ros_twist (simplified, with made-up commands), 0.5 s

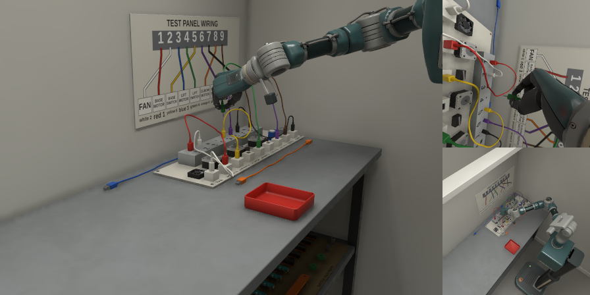R 659 -183 171, 51 -54 -67, 72 69 -1, 1, tips 15 34 124, 16 56 126, 7 45 63, -10 42 56, -22 42 51. Base. Camera 13 854 399, 51 -81 -28, -85 -53 1

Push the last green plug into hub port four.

twist: {linear: {x: 0.097, y: -0.100, z: -0.137}, angular: {x: -0.02, y: -0.02, z: 0.01}}
gripper: {position: 0.000}
thumb: {thumb_x: 0.000, thumb_y: 0.000, thumb_z: 0.000}
index: {index_x: 0.000, index_y: 0.000, index_z: 0.000}
middle: {middle_x: 0.000, middle_y: 0.000, middle_z: 0.000}
ring: {ring_x: 0.000, ring_y: 0.000, ring_z: 0.000}
little: {little_x: 0.000, little_y: 0.000, little_z: 0.000}
cmd_vel: {linear: {x: 0.000, y: 0.000}, angular: {z: 0.000}}
